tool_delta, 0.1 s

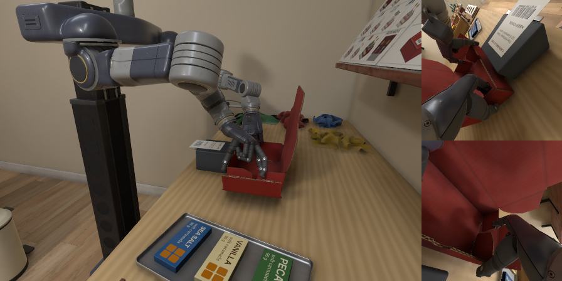R 92 314 612, -11 91 -40, 91 -8 -42, 96, tips 15 -12 123, 24 106 124, 6 106 125, -10 40 66, -22 39 60. L 156 340 823, 26 96 4, 31 -12 94, 8, tips 16 -35 124, 23 -58 125, 6 -58 124, -10 -41 58, -22 -40 55. Base. Camera 378, 0 34 94, 100 1 0

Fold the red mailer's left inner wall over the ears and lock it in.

R500500500500500500500t500501501i499502499m501500500l500500500 L501500504500501500496t500497499i500502499m500500500r500500504l501500499 B500500500
